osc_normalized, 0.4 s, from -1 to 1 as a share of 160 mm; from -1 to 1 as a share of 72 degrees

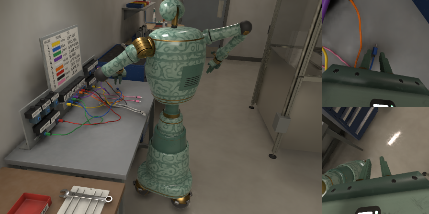R 106 -482 153, 49 0 -87, 1 -100 0, 26. L 463 186 67, 36 -7 -93, -22 -98 -1, 25. Base. Camera -1145 1042 827, 68 -56 -47, -61 -79 5

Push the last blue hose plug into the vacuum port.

[0.000, 0.000, 0.000, 0.000, 0.000, 0.000, 0.54, 0.000, -0.003, -0.014, 0.001, -0.002, 0.001, 0.55, 0.000, 0.000, 0.000]
